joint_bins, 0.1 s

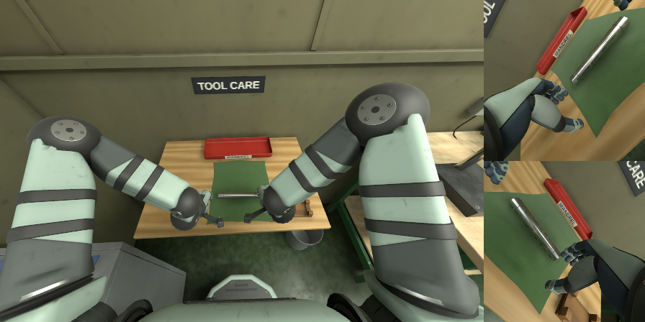R joints 126 2 41 136 50 37 27, 407 -84 58, 4 0 -100, 100 8 4, 52, tips 12 7 105, 18 72 106, 3 71 106, -11 72 102. L joints 115 18 48 138 63 44 21, 400 118 43, 4 -1 -100, -100 6 -4, 52, tips 13 -7 105, 18 -72 106, 4 -71 105, -10 -72 102. Torso joints 797. Base. Camera 132 -1 626, 64 -2 -77, -3 -100 0

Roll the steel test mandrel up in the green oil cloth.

122 128 124 128 128 136 130 167 128 128 128 128 128 128 128 128 128 128 128 128 126 121 128 127 130 130 136 165 128 128 128 128 128 128 128 128 128 128 128 128 127 128 128 128
